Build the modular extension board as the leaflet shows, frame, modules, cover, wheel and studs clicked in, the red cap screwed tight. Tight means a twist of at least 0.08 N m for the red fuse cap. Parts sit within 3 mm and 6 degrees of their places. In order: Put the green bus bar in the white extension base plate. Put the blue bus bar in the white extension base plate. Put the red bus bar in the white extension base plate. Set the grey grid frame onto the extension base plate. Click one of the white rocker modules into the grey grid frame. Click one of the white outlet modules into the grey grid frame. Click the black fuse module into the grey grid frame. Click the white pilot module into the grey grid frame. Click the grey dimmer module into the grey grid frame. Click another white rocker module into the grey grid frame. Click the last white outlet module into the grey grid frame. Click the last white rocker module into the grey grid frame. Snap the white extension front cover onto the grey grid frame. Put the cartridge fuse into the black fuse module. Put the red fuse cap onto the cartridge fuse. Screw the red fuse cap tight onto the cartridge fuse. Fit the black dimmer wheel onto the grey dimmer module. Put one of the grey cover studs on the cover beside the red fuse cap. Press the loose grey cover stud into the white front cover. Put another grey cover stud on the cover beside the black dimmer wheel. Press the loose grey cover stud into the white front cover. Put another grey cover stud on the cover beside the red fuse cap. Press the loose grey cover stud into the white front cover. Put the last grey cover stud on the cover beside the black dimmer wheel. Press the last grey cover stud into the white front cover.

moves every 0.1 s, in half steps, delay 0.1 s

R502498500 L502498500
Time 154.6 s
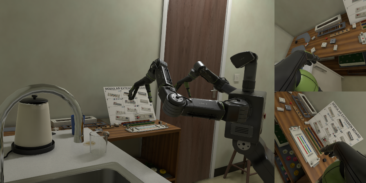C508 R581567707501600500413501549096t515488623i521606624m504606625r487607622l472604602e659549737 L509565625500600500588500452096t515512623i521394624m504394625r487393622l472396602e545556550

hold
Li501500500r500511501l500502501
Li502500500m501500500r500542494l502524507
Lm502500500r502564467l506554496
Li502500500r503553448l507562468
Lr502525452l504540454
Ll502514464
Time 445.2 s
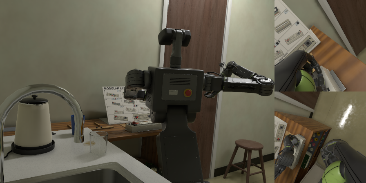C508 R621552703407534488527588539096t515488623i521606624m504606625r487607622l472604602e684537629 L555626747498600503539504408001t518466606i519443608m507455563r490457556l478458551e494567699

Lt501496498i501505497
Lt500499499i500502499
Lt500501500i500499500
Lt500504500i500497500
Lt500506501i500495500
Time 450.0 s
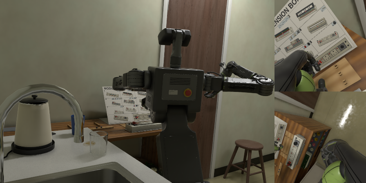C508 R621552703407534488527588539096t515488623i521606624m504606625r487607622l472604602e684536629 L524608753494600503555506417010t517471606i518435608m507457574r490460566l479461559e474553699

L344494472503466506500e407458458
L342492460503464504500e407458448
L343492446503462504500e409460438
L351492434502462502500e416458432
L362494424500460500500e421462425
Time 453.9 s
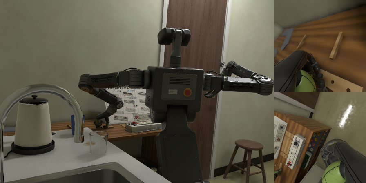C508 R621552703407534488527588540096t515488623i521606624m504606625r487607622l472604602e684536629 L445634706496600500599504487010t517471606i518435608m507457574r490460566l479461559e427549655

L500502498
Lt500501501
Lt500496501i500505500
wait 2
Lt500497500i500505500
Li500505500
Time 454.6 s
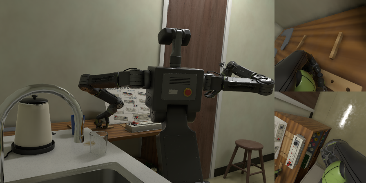C508 R621552702407534488527588540096t515488623i521606624m504606625r487607622l472604602e684536629 L446634706497600500599503487004t517468606i518440608m507457574r490460566l479461559e427549655

Lt500498500
Lt500501500i500501500
Lt500499499i500502499
Lt501497498i501504498m500500497r500500497l500500498
Lt501495498i501505498l501500497
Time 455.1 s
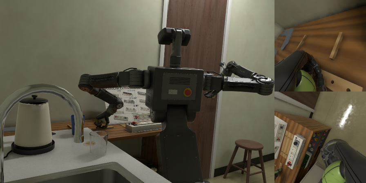C508 R621552703407534488527588540096t515488623i521606624m504606625r487607622l472604602e684536629 L445634706496600500599504487002t517467606i518443608m507457574r490460566l479461559e427549655

Li501505498m500500497r500500497
Lt500495498i501506497m500500497r500500497l501499497
Lm500500497r500500497
Lm500500497r500500497l500500498
Lm500500497r500500497l500500498
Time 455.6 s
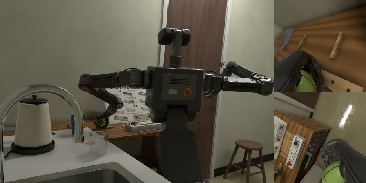C508 R621552703407534488527588540096t515488623i521606624m504606625r487607622l472604602e684536629 L445634706496600500599504488001t518465605i519443607m507456569r491460561l480460555e427549655

hold
Lm500500497r500499497l500499498
L500500498
L500490498
L500474498m500499498r499499499l500499499
L500448500
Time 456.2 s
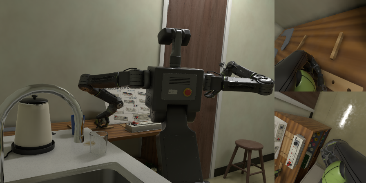C508 R621552703407534488527588539096t515488623i521606624m504606625r487607622l472604602e684536629 L445633706497600500599503487001t517465606i519443607m507456565r491459557l479460552e427549655

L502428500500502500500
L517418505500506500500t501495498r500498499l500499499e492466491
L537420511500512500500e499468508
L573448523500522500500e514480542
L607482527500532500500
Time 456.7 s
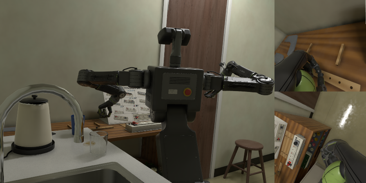C508 R621552702407534488527588540096t515488623i521606624m504606625r487607622l472604602e684536629 L451614708497600501598503481001t518465606i519443607m507455563r490457556l478458551e426542653

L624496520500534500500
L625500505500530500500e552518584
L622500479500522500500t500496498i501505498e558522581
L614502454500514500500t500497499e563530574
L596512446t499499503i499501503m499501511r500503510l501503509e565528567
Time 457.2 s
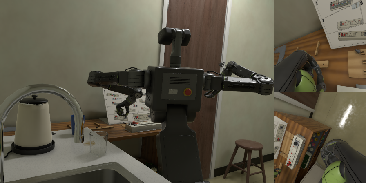C508 R621552703407534488527588539096t515488623i521606624m504606625r487607622l472604602e684536629 L484613709496600501590504457000t518461604i520448605m507455563r490457556l478458551e437545674

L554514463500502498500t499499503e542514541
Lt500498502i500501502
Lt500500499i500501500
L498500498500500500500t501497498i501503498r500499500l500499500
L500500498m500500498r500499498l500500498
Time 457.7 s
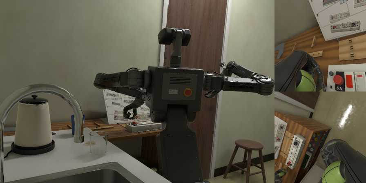C508 R621552703407534488527588539096t515488623i521606624m504606625r487607622l472604602e684536629 L494616703497600502589503455000t517461606i519448608m506457574r490460566l479461560e446549683

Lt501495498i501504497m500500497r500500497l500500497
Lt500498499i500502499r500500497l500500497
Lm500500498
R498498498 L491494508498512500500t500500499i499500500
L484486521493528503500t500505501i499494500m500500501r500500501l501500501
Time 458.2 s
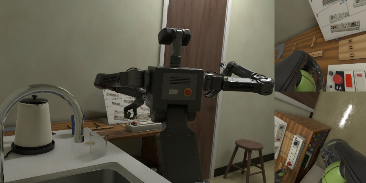C508 R621552703407534488527588539096t515488623i521606624m504606625r487607622l472604602e684536629 L494616703497600501589504454000t518460606i519449607m506457571r490460562l479461556e447549683

L476488535487548508500t500509502i499489500m500500502r500500502l500500502
L472496546486562511500t500509501i499488500m500500503l500501502e471448477
L469500551486570515500r500500502l500500502
L467500551487572517500t500503499m500500502r500500502
L467502551489574518500
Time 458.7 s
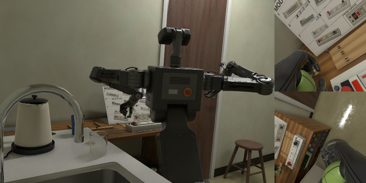C508 R621552703407534488527588540096t515488623i521606624m504606625r487607622l472604602e684536629 L487614714485599494554503416008t517470607i518436607m506457573r490460565l479461559e440538678

L466502549492574520500l500500501e478468470
L468502549496572521500e475484466
L468502549498572523500e470502459
L466504547502574522500e468516451
L466504545504574522500e470516451
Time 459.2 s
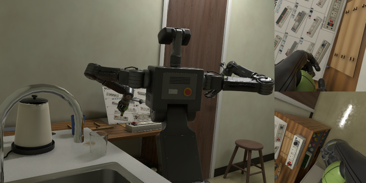C508 R621552703407534488527588539096t515488623i521606624m504606625r487607622l472604602e684535629 L478615728465593504489501401009t517470606i518436608m506457574r490460566l479461560e434533669

L463506543508572519500e475512454
L464506545510572519500e478508459
Re500496500 L469528538511562516500e487520474
L477556529510546510500e496536491
L486568515505528505500
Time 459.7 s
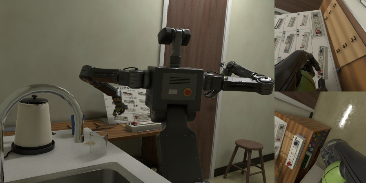C508 R621552703407534488527588539096t515488623i521606624m504606625r487607622l472604602e684535629 L469619740461585535434500425009t517470606i518436608m506457574r490460566l479461560e428536659

L495558505
L500536498
L499514496
hold
hold
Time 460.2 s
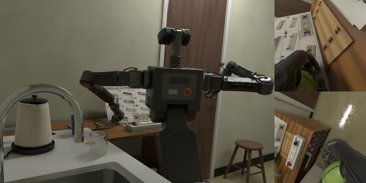C508 R621552703407534488527588539096t515488623i521606624m504606625r487607622l472604602e684535629 L467630742462584539428500431009t517470606i518436608m506457574r490460566l479461560e429544660

L511508504
L520516508
L515518505
L506514501
L502514500
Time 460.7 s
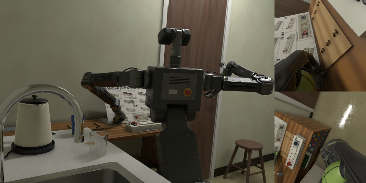C508 R621552703407534488527588539096t515488623i521606624m504606625r487607622l472604602e684535629 L470633743462584539428499431009t517470606i518436608m506457574r490460566l479461560e430547662

L500512500
L500508498
hold
Li499500501
hold
Lt500495500i500504501
Li500505500
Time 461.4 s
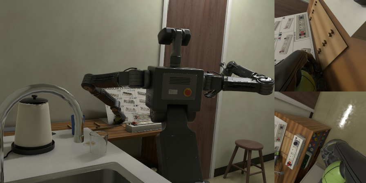C508 R621552703407534488527588540096t515488623i521606624m504606625r487607622l472604602e684535629 L471635743463584539428500431009t517470606i518436607m506457574r490460566l479461560e431549662

hold
Li501505500
Lt500499500i501505500
Lt500499500
Lt500501499i500501499
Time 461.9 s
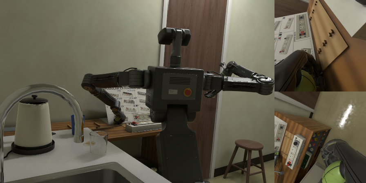C508 R621552703407534488527588539096t515488623i521606624m504606625r487607622l472604602e684535629 L471635743462584539428500431001t517466606i518441608m506457574r490460566l479461560e431549662

Lt501498498i500502498m500500498r500500498l500500498
Lt501497498i500503498m500500497r500500497l501500497
Lt501496498m500500497
Lt500497499m500500497r500500497l501499497
Li500503499m500500497r500500497
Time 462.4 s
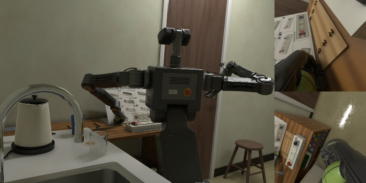C508 R621552703407534488527588539096t515488623i521606624m504606625r487607622l472604602e684535629 L470635743462584539428500431001t518465605i519442607m506457571r490460563l479461557e431549662

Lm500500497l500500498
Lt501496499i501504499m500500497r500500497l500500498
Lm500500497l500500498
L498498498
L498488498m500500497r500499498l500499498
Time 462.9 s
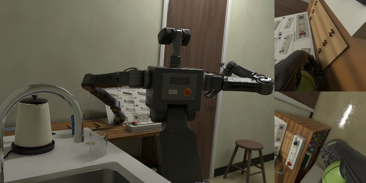C508 R621552703407534488527588539096t515488623i521606624m504606625r487607622l472604602e684535629 L470635743462584539428500431000t518465606i519443607m506457567r490460559l479460554e431549662

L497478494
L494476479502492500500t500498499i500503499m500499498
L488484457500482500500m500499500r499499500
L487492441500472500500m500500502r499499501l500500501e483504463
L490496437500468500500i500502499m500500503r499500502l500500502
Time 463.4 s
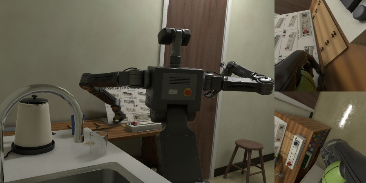C508 R621552703407534488527588539096t515488623i521606624m504606625r487607622l472604602e684535629 L469631737459584535434500425000t518465606i519443608m506456564r490459558l479459552e428548658

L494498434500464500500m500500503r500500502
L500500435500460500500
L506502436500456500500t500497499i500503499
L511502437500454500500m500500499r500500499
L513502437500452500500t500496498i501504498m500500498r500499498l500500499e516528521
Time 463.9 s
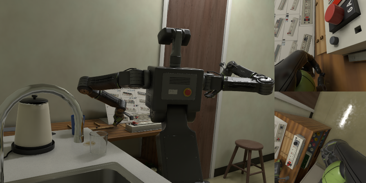C508 R621552703407534488527588540096t515488623i521606624m504606625r487607622l472604602e684535629 L468631719450584519465500406000t518465606i518443608m506456567r490458560l478459554e427552652

L511502441498454502500m500500497l500500498
L510508455498464502500r500499498l500499498
L507516472498476500500t500495498i501505497m500499498r500499498
L501512486t500496499
Lt500498499i500503498m500499500r499500500l501500500
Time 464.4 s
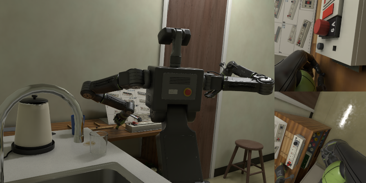C508 R621552703407534488527588540096t515488623i521606624m504606625r487607622l472604602e684535628 L471634706446584501497500400001t518465606i519443608m506455564r490457557l478458552e431560656

Lt500498499m500501502r500501502l501501501
Li500503499m500501503l501501502
Lm500501503r500501502
L500502500
L500504500
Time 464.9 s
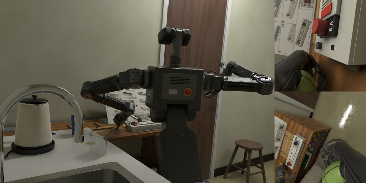C508 R621552703407534488527588540096t515488623i521606624m504606625r487607622l472604602e684535628 L471634706446584501497499400000t518465606i518443608m506456566r490458559l479459554e431560656

L500504498500498500500
hold
L498502500500500500500t501496499i501503498
Li501504498m500500499
Lt501495498r500499499l500500499
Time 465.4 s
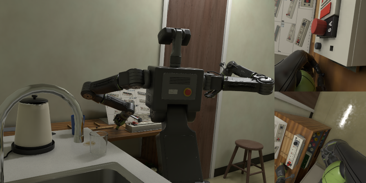C508 R621552703407534488527588540096t515488623i521606624m504606625r487607622l472604602e684535628 L471634706446584501497500400000t517465606i519444608m506456567r490458559l479459554e431561656

Lm500499498r500499498l500499498
Lt501496499
Lt500499499i500501499m500500501r500501500l501500500
Lt500501500i500499500r500501501l500500501
Lt500504500i500497500
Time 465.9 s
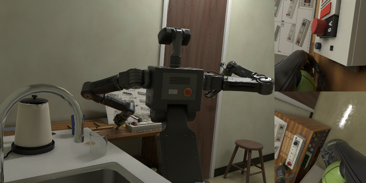C508 R621552702407534488527588540096t515488623i521606624m504606625r487607622l472604602e684535628 L471634706446584501497500400001t517465606i519443608m506456566r490458558l478459552e431561656

Lt500506501i499494500r500500501l500500501
Lt500508502i499492500m500501503r500500503l500500502
Lt500503500m500501505r500500504l501502503
Lm500500506l501502503
Ll500501502
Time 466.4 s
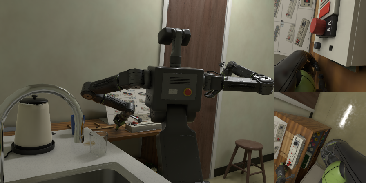C508 R621552703407534488527588540096t515488623i521606624m504606625r487607622l472604602e684535628 L471635706446584501497499400011t517473607i518435608m506457570r490459562l478460555e431561656

Lt501499500m500499503r500500502l500500502
L500496500r500500502l500500502
L500480498m500500501r500500502l501501502
L498464498l501500502
L498472498r500501501
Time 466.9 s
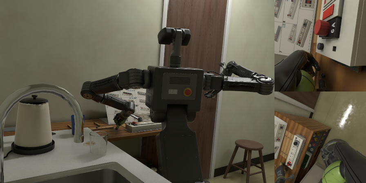C508 R621552703407534488527588539096t515488623i521606624m504606625r487607622l472604602e684535628 L471632706446584501497500400011t518471607i518435608m506456574r490459565l479461559e431560656

Lr500501501l500500501
hold
hold
L498498498500500488500
L493500495499502474500
L488500492498502458500
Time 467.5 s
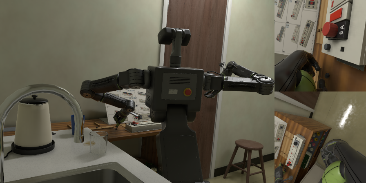C508 R621552703407534488527588539096t515488623i521606624m504606625r487607622l472604602e684535628 L471630706448586501497499400011t518471607i518435608m506456574r490460566l479461560e429558654

L486502488498504445500
L486500488497504442500
L486500490498502447500
L491500496499500464500
L496500499500500480500
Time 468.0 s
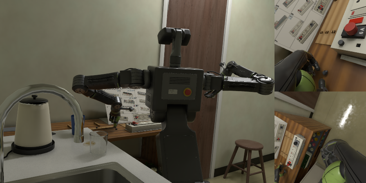C508 R621552702407534488527588540096t515488623i521606624m504606625r487607622l472604602e684535628 L470631703490600500495499400011t518471607i518435608m506456574r490460566l479461560e422548633

L498498500
hold
L500500500500500498500
hold
hold
